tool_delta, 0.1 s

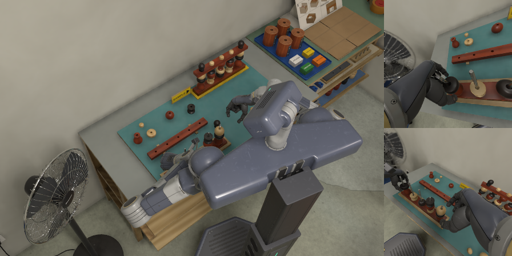R 200 1376 1020, -24 91 -33, -80 0 60, 24, tips 15 19 124, 15 74 125, 7 43 74, -10 41 66, -22 39 59. L -78 1525 857, 7 99 13, 90 0 -44, 38, tips 15 -11 124, 15 -83 126, 6 -44 69, -10 -41 60, -22 -40 55. Base. Camera 1650, 1 82 57, 100 -1 0

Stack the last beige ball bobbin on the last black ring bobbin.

R480496505501500498515t499490500i499510500m500500500r500500500l500500500 L489498485t500500500i500500500m500501505r500500504l500500503 B500500500
